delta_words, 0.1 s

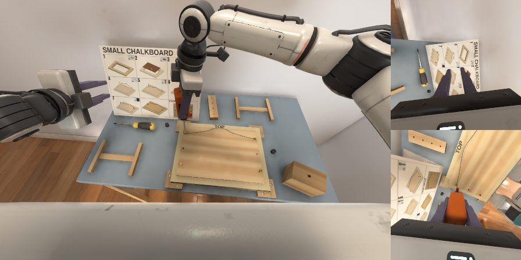R -47 379 331, -20 98 -3, 18 0 -98, 42. L -295 318 362, 1 52 85, 1 -85 52, 30. Base. Head 0 57. Camera 569, 0 84 55, 100 0 0

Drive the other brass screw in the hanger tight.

R right 1 down 3 away 1 cw 1 tipright 1 close 10 L right 0 B500500500
